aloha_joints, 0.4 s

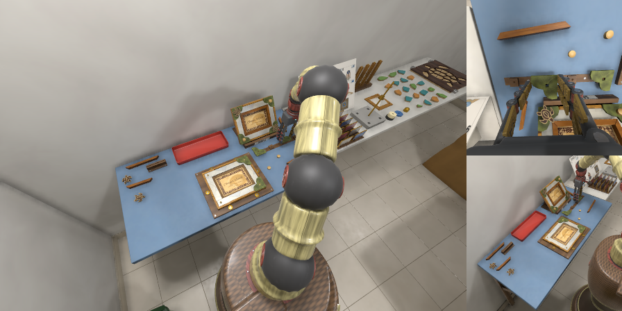R joints 45 33 29 72 0 46 -39, 509 -473 65, 0 0 -100, 9 100 0, 60. Torso joints 268. Base. Camera 40 146 900, 50 -30 -82, -52 -86 0
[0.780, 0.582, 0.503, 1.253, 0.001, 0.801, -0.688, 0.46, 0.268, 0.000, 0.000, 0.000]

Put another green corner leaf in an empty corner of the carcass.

[0.706, 0.382, 0.584, 1.469, 0.000, 0.706, -0.614, 0.39, 0.268, 0.000, 0.000, 0.000]
